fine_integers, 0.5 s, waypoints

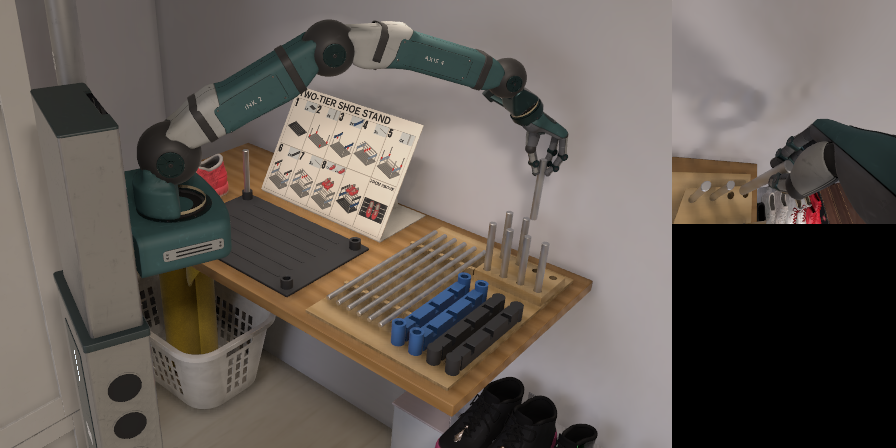R 792 -190 279, 1 0 -100, 96 -27 1, 6, tips 14 35 125, 25 56 126, 6 57 125. Base. Camera -290 -1240 929, 43 76 -48, 88 -48 2
79194,-19004,27894,24946,18966,55,637,1423,3485,12455,2466,5568,12586,645,5676,12508,0,0,0

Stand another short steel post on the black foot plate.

70998,-11078,28894,24139,19858,168,0,1733,5728,11631,2168,4375,12091,527,4674,12007,-41,0,7
